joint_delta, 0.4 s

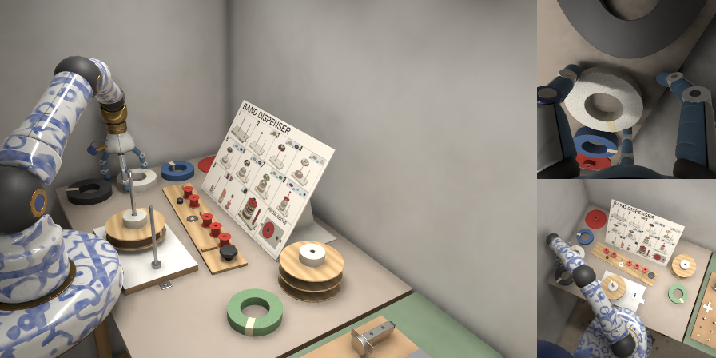R joints -52 63 13 59 -17 61 -10, 384 511 20, 3 -4 -100, 22 97 -3, 120, tips 0 -76 147, 48 28 148, -63 38 146. Torso joints 582. Base. Camera 55 -776 676, 50 74 -46, 84 -54 4

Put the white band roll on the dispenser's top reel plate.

R514416505572509512506483t500513503i496498500m512482502 B500500500
